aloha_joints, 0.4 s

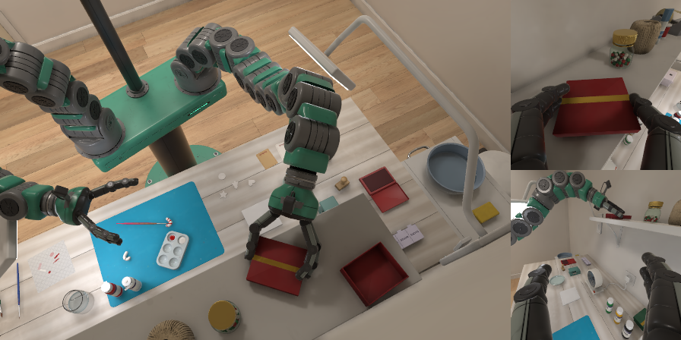R joints 41 3 23 34 50 18 -49, 532 -243 1171, 68 73 -7, 74 -67 13, 126, tips 0 -75 146, 12 74 147, -12 74 147. L joints 23 27 -15 -11 45 29 60, 862 -49 1255, 50 -74 -44, -85 -52 -9, 90, tips 0 57 147, 12 -46 148, -12 -56 147. Camera 972 -145 1938, -38 24 -89, 61 79 -5
[0.394, 0.466, -0.269, -0.190, 0.781, 0.501, 1.040, 0.72, 0.000, 0.057, 0.147, 0.012, -0.046, 0.148, -0.012, -0.056, 0.147, 0.722, 0.049, 0.410, 0.589, 0.878, 0.322, -0.847, 1.00, 0.000, -0.075, 0.146, 0.012, 0.074, 0.147, -0.012, 0.074, 0.147]

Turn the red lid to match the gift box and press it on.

[0.320, 0.421, -0.201, -0.135, 0.864, 0.486, 0.960, 0.57, 0.000, 0.042, 0.146, 0.012, -0.040, 0.147, -0.012, -0.037, 0.146, 0.722, 0.049, 0.410, 0.589, 0.878, 0.322, -0.847, 1.00, 0.000, -0.075, 0.146, 0.012, 0.074, 0.147, -0.012, 0.074, 0.147]
